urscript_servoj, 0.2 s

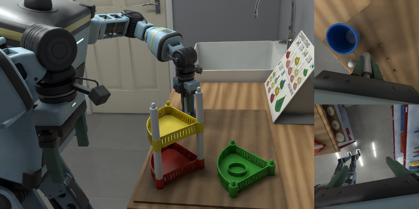R joints 113 89 -70 138 -70 107 -128, 268 -373 327, 0 0 -100, 0 -100 0, 110. L joints 85 73 -91 111 -104 72 -95, 394 396 69, 1 -1 -100, 70 -71 1, 21. Torso joints 480. Base. Camera 551 -901 676, -19 89 -41, 98 18 -7
servoj([1.9640, 1.5568, -1.2242, 2.4069, -1.2208, 1.8679, -2.2381]) # right
rq_move(0) # right
servoj([1.4846, 1.2757, -1.5850, 1.9372, -1.8115, 1.2602, -1.6605]) # left
rq_move(206) # left
set_torso([0.480])
set_base([0.000, 0.000, 0.0000])

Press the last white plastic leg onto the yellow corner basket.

servoj([1.9679, 1.5575, -1.2207, 2.4062, -1.2176, 1.8705, -2.2384]) # right
servoj([1.6130, 1.2920, -1.6142, 2.0138, -1.7539, 1.3425, -1.6158]) # left
rq_move(255) # left
set_torso([0.479])
